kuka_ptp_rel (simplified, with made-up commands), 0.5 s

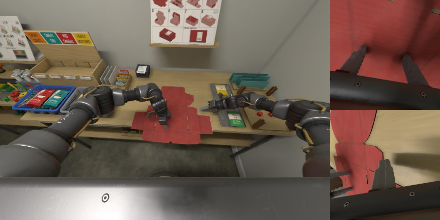R joints 65 45 -100 69 -24 26 -63, 609 -277 877, 26 68 -69, 15 -73 -66, 0. L joints 69 6 -94 76 -66 -13 61, 499 -16 867, -2 -24 -97, 100 -8 0, 70. Torso joints 848. Base. Head 0 54. Camera 123 -1 1534, 59 0 -81, 0 -100 0

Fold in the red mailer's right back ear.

R: PTP_REL {A1 0.04, A2 -0.14, A3 -0.03, A4 -0.32, A5 -0.06, A6 0.22, A7 -0.01}
L: PTP_REL {A1 -1.19, A2 2.39, A3 -1.32, A4 8.22, A5 4.10, A6 -10.80, A7 1.70}
